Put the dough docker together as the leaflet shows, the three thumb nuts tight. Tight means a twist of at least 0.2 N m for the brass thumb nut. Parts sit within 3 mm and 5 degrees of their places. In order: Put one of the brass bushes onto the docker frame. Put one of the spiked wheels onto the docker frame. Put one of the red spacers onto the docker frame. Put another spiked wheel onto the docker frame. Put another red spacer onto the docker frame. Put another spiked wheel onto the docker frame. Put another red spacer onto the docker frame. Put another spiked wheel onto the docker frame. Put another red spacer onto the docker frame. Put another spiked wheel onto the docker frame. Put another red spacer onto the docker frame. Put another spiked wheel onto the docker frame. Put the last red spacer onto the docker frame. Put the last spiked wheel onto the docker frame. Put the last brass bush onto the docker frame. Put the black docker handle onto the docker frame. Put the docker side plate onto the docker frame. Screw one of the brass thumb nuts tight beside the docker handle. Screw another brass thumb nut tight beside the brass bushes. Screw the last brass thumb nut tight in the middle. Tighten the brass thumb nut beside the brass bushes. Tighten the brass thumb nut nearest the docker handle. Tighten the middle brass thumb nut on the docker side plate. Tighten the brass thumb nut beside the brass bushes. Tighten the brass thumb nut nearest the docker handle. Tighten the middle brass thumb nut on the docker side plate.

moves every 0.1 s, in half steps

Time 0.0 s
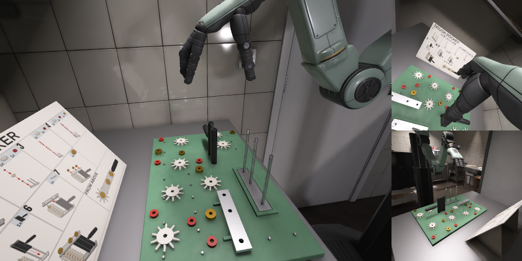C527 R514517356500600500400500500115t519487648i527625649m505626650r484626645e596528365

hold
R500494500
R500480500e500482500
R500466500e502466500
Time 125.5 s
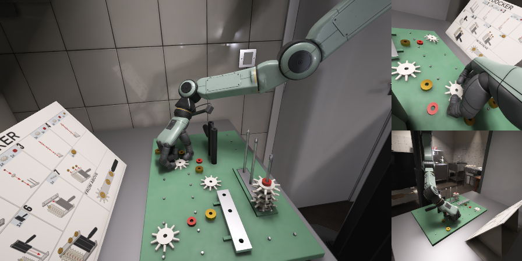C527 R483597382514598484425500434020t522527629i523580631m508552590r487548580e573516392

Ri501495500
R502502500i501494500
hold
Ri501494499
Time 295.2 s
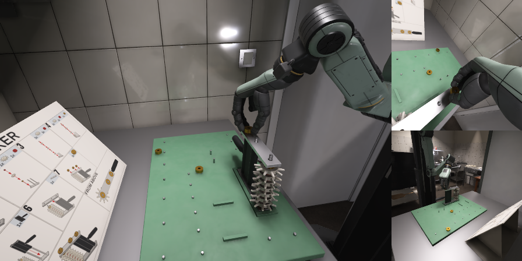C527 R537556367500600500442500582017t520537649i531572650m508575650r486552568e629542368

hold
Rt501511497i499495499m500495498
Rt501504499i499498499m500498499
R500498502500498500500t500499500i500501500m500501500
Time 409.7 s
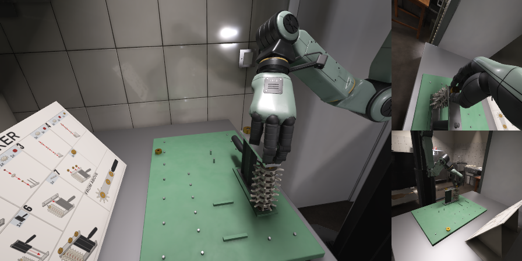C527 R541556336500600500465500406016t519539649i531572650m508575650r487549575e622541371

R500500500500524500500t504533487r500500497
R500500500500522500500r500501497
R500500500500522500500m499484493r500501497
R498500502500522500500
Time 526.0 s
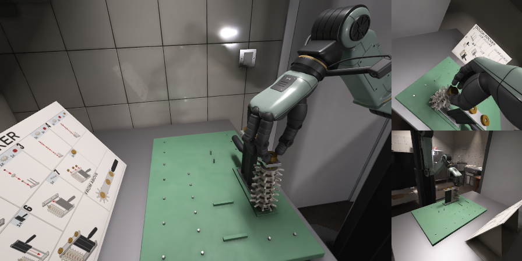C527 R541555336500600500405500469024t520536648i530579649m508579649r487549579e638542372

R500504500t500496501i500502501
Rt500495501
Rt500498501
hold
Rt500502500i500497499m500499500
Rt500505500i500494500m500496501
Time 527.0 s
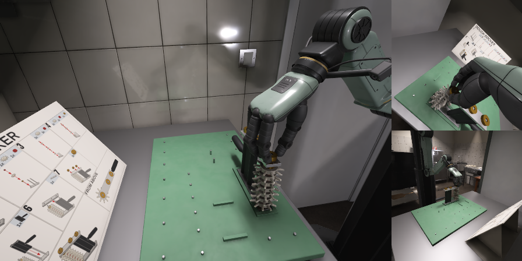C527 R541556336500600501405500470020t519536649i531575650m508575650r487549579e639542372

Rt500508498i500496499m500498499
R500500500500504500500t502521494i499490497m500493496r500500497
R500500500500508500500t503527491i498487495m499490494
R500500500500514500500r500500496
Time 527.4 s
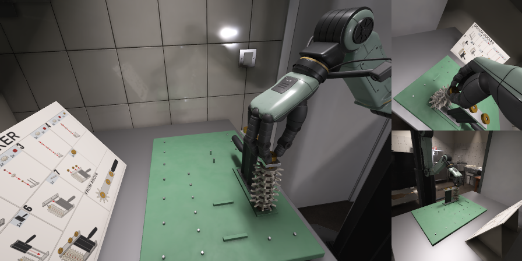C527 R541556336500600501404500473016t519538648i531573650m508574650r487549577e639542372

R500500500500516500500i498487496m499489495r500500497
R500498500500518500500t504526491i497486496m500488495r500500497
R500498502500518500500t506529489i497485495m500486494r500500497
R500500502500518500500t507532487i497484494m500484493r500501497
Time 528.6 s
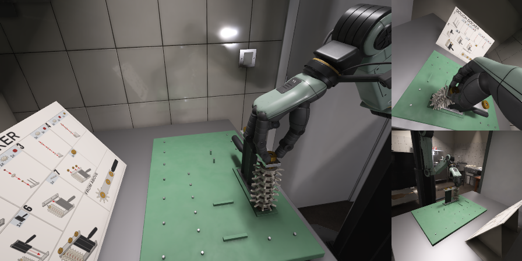C527 R541556336500600500400500504014t516539648i532572650m508574649r487551568e638542371

R498498502500508500500
R498498502500512500500t511534486i495483493
R500498502500516500500
R500500502500518500500
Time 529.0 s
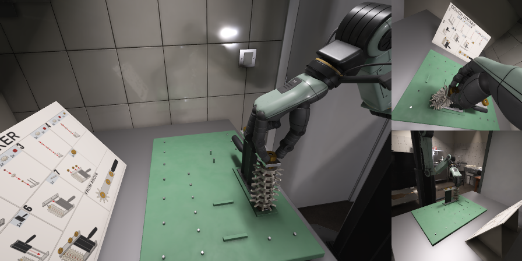C527 R541556336500600500401500513015t517539648i531572650m508574649r487551568e637542371

R500500502500520500500
R500498502502520500500
R500498502502518500500
R498500502500514500500
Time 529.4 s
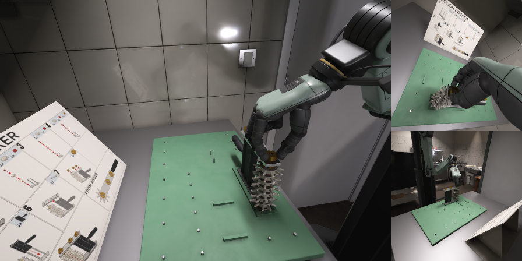C527 R541556336500600501403499526015t518539648i531572650m508573649r487551568e636542370

R500500502500510500500
R500498502500508500500
R500498502500506500500t511535485
R500498502500506500500
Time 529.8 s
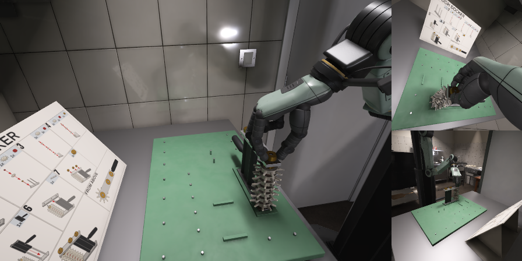C527 R541556336500600500405500531015t517539648i531572650m508573649r487551568e635542369

R500498502500508500500
R500500502500510500500
R500500502500510500500
Rt512535486
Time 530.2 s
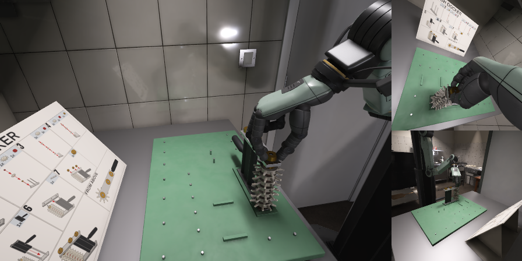C527 R541556336499600500407499536015t517539648i531573650m508573649r487551568e634542369

hold
hold
Rt507518495i498491497m500492497
Rt499500500i500499500m500499500
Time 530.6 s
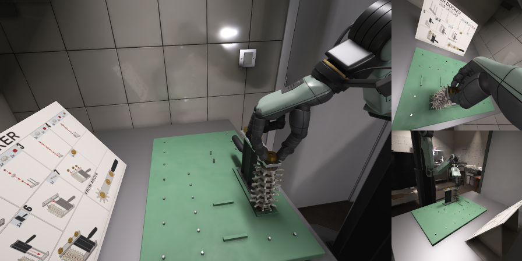C527 R541556336499600500407499537016t518538649i531573650m508574650r487551568e634542368

Rt500499500i500501500m500501500
hold
Rt501500499i500501499m500501499
R500500500m500501500
Rt500496500i499504500m500505500r500500501
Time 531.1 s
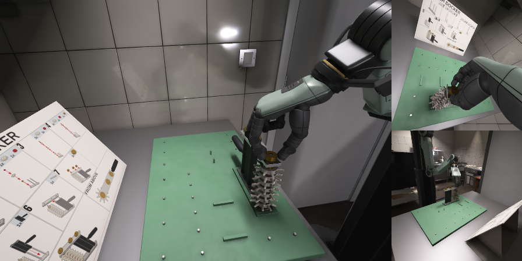C527 R541556336500600500407499537021t517536648i532575650m508575649r487551568e634542368

Rt501495500i499505500r500498505
Rt502496500r500499506
Rt502499500i500501500r500499506
Rt501501500r500499506
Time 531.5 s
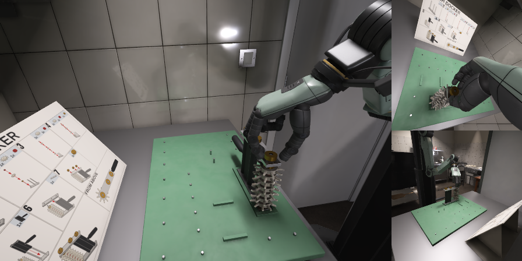C527 R541556336500600500407499537029t519531648i531580650m508580649r487550574e634542368

Rr500499505
Rr500499504
hold
hold
R500478502t500498500i500503500m501502500
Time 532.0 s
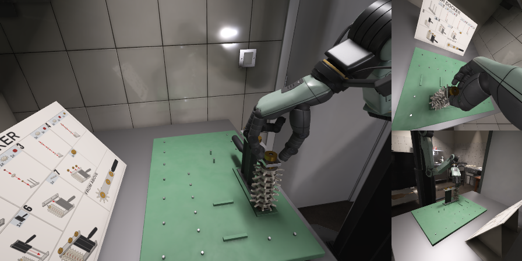C527 R541556336500600500407499537028t519532648i531579650m508580649r487548579e634542368

R500460506500498498500
R496464524500490500500
R494478542500480500500
R494488554500472500500
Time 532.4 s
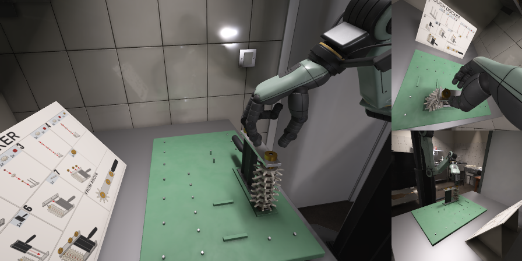C527 R540549341500600500405500530032t519530648i531582650m509582649r487548579e632542368

R494494556500468500500
R494500554500466500500
R492502550500464500500
R492504548500466500500
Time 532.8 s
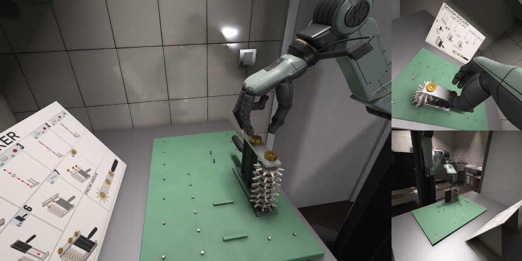C527 R539548353500600500400500504033t519530648i531582650m509582649r487548579e636542371

R494504548502466500500
R494508550502466500500
R494510552500468500500
R496514540500474500500
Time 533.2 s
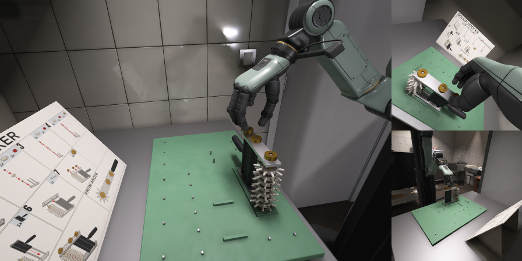C527 R537550364500600500402500478033t519530648i531582650m509582649r487548579e635542372

R496514526500482502500
R498512514500490500500
R500508506
R500502502500498500500
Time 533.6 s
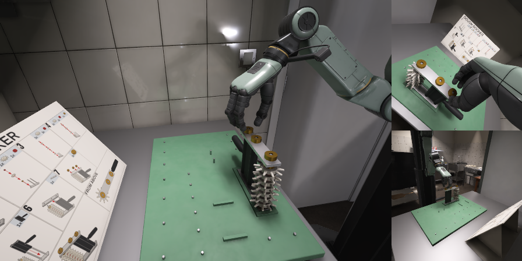C527 R537552367500600500405500469033t519530648i531582650m509582649r487548579e635542372

hold
hold
hold
R500504500t500502500i500498500m500499500
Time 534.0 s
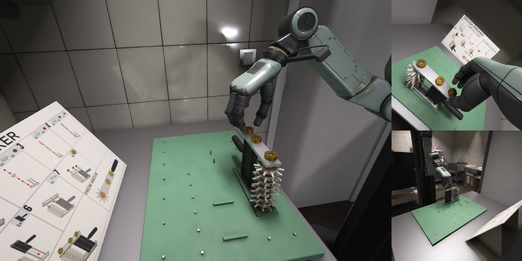C527 R537552368500600500405500469033t519530648i531582650m509582649r487548579e635542372

R500508500t501507499m499497499
R500510502t500501500i500500501m500499500
R502512502t500502500i500499500m500499500
R502510500t501510498i499494499m500495499r500500498
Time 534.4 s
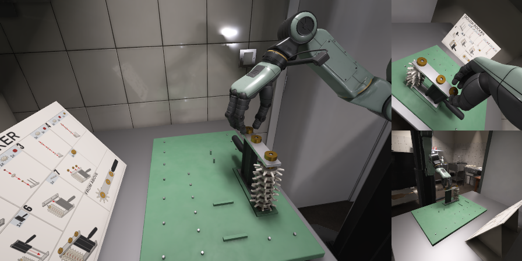C527 R537554368500600500405500469028t519533648i531581650m508580649r487548579e636542372

R502506500t500499501i500499500m500500501r500500501
R500504500t500496501r500500501
Rt500493501m500503501
Rt500497500m500501500
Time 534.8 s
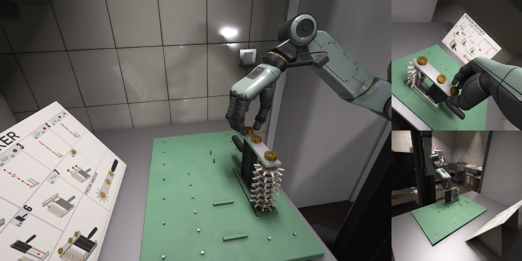C527 R537556368500600500405500469028t520533649i531580650m508580650r487548580e637542372

hold
Rt500503500i500497500m500498500
Rt500505500i500494500m500495500
Rt500505500i500494500m500495500
R500500500502502500500t500504500i500494500m500495500
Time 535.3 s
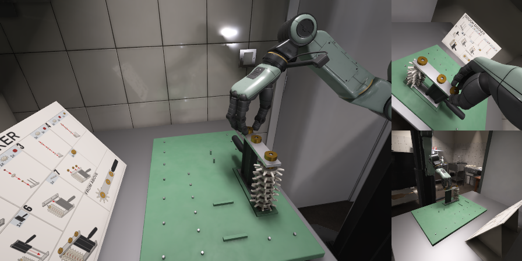C527 R537556368500600500405500469021t520536649i531575650m508577650r487549580e637542372

Rt500504500i500494500m500499500
R500500498500502500500t500506498i499496498m500497498r500500499
R500500500t502519494i498491496m499491496r500500497
R500500500500506500500t504531488i497485494m499485493r500500496
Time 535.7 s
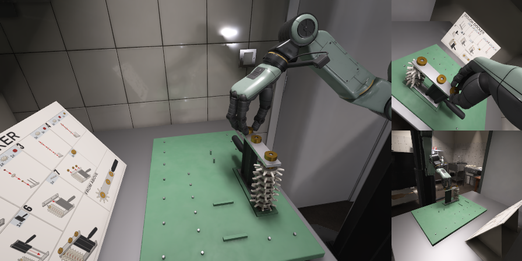C527 R537556368500600501405500470017t519537648i531573650m508575649r487549579e637542372

R500498500500510500500t504533487i497484494m499484493
R500498500500512500500i497483494m499484493r500500497
R500498500500516502500r500500497
R500498500500518502500t505532487r500500497
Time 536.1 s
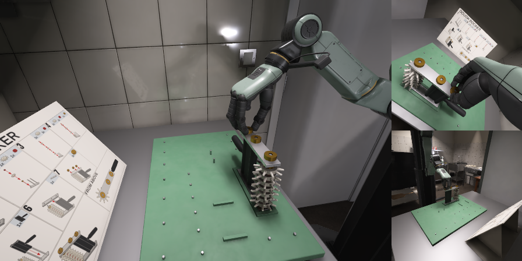C527 R537556368500600501403500478015t518539648i530572650m507573649r487549575e639542372

R500498502500518500500r500501497
R500498502500518500500t507532487r500501497
R500498502500518500500
R500498502500518500500r500501497
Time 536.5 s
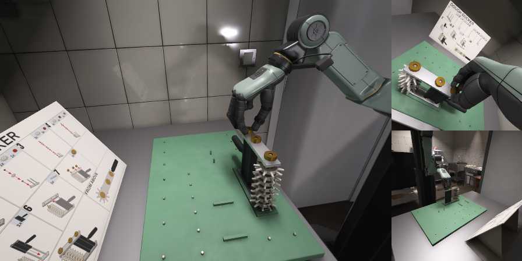C527 R537556367500600500400500491014t516539648i531572650m507574649r487550571e641542372

R498498502500518500500
R498498504500518500500
R500498504502518500500t511532487i497484494r500501498
R500498502502520500500
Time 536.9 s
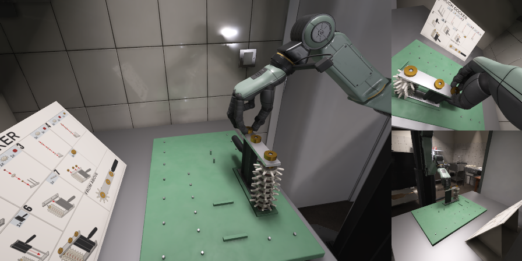C527 R537556367500600500400500505014t514539647i531570649m507574649r487551568e641542372

R500498502500520500500
R500498504500514500500t514532487
R500498504500510500500
R500498504500508500500
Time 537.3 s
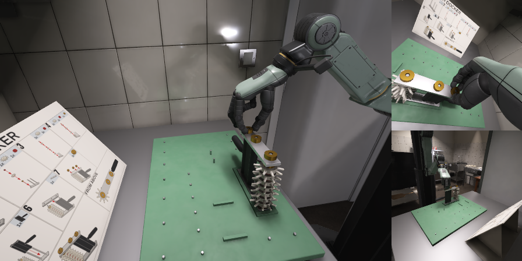C527 R537556367500600500401500515013t513539647i531570649m507574650r487551567e641542372

R500498504500508500500t516533487m500483492
R500498504500508500500
R500498504500508500500
R500498504500508500500t517533486i496485494
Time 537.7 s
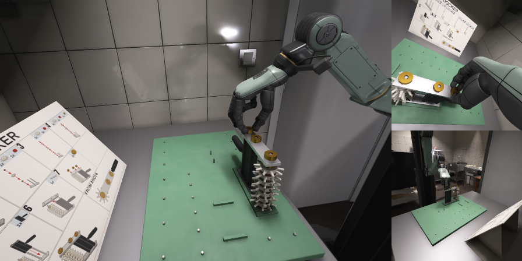C527 R537556367500600500402500519013t513539647i532570649m508574650r487551567e641542372

hold
R500498502500506500500t518533486
R500500502500500500500
hold
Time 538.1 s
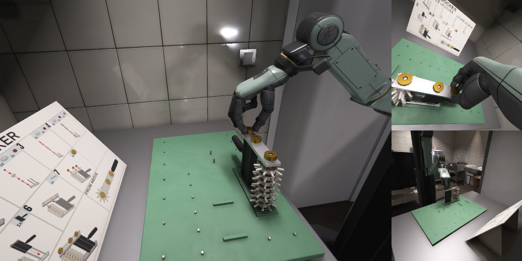C527 R537556367499600500402499521014t514539647i531570650m508574650r487551567e642542372

Rt518533486i496484493
hold
hold
Rt510519494i497491497m500490496
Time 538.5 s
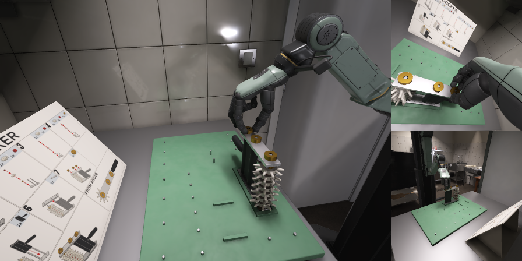C527 R537556367499600500402499519014t516539648i532570649m508574650r487551567e642542372

Rt500502500i500499500m500499500
Rt499500500i500501500m500501500
R500500502t500500499
Rt501500500i499501500m500501500
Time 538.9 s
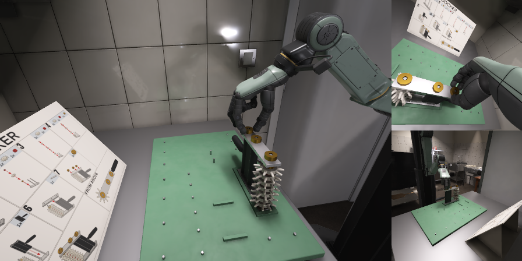C527 R537556367499600500402499520019t515536648i532573650m508576650r487551567e642542372

Rt501500500
Rt501497500i500504500m500504500
Rt503496500i499507500m500505500r500498505
Rt504496500i499508499m500503500r500498506
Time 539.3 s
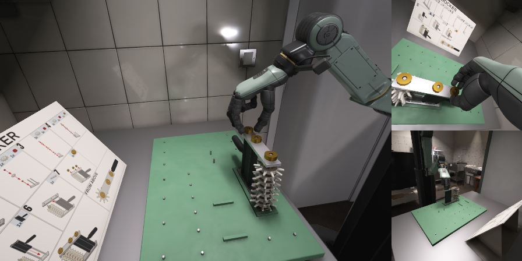C527 R537556368499600500402499520027t517533648i531578650m508580650r487550570e641542372

Rt503499501i499504500r500499506
Ri500501500m500499500r500499507
Rt501501500i500499500r500499506
Rr500499505
